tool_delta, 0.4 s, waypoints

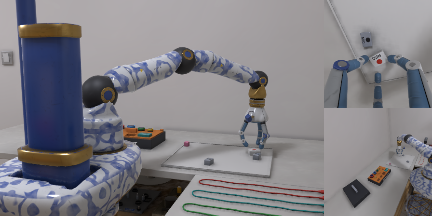R 369 348 1333, -1 100 0, -43 0 90, 51, tips 0 -33 147, 29 17 147, -29 16 147. Base. Camera 401, 0 15 99, 100 1 0

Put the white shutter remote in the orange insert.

R502501524500500500501t500500500i501500500m499500500 B500500500
